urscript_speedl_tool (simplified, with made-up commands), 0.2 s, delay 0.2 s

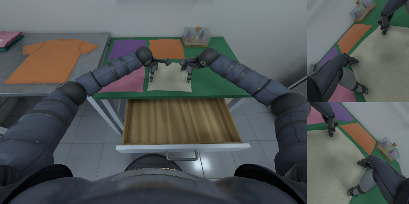R 195 491 514, 0 100 2, -18 -2 98, 88, tips 15 -5 124, 21 97 127, 4 99 125, -12 99 121, -28 99 105. L 2 490 521, 0 100 2, -25 2 -97, 87, tips 15 6 125, 20 -95 127, 4 -99 126, -12 -100 121, -28 -98 106. Base. Head 0 57. Camera 1265, 0 84 54, 100 0 0

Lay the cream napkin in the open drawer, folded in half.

right: speedl(in_tool([0.000, 0.000, 0.003, 0.00, 0.00, 0.00]), a=5)
right: rq_move(21)
right: set_thumb([0.000, 0.000, 0.000])
right: set_index([0.000, 0.000, 0.000])
right: set_middle([0.000, 0.000, 0.000])
right: set_ring([0.000, 0.000, 0.000])
right: set_little([0.000, 0.000, 0.000])
left: speedl(in_tool([0.000, -0.002, 0.001, 0.00, 0.00, 0.00]), a=5)
left: rq_move(40)
left: set_thumb([-0.001, -0.052, 0.006])
left: set_index([0.002, 0.014, 0.006])
left: set_middle([0.000, 0.015, 0.000])
left: set_ring([0.000, 0.010, 0.000])
left: set_little([0.003, 0.010, 0.003])
set_base([0.000, 0.000, 0.00])
set_head([0.00, 0.00])
